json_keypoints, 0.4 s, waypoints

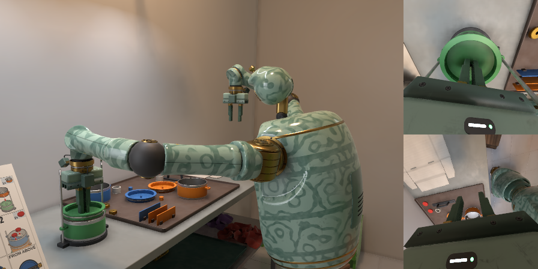R 464 -354 308, -1 0 -100, -100 -1 1, 36. L 588 448 89, -1 1 -100, -26 -96 -1, 7. Base. Camera -222 1130 462, 50 -85 -14, -86 -51 1
{"right": {"points": [464.6, -354.2, 427.7, 491.7, -354.3, 307.5, 435.9, -354.6, 307.9]}, "left": {"points": [588.9, 446.8, 208.9, 584.4, 434.9, 88.8, 591.4, 460.5, 88.9]}, "base": [0.0, 0.0, 0.000]}

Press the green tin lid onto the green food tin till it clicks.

{"right": {"points": [464.4, -353.9, 427.5, 491.5, -354.0, 307.3, 435.7, -354.3, 307.7]}, "left": {"points": [587.6, 448.1, 187.3, 584.6, 438.6, 67.3, 589.8, 458.3, 67.3]}, "base": [0.0, -0.1, 0.000]}
